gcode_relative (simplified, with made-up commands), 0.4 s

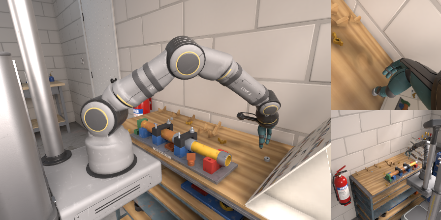R 563 -252 79, 0 1 -100, 99 11 0, 35, tips 13 15 104, 17 63 105, 3 63 105. Base. Camera -129 -468 411, 63 72 -28, 74 -67 -4

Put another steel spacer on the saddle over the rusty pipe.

G91 G1 X-0.3 Y-6.5 Z-18.9 A0.2 B-0.2 C-1.3 S35.7
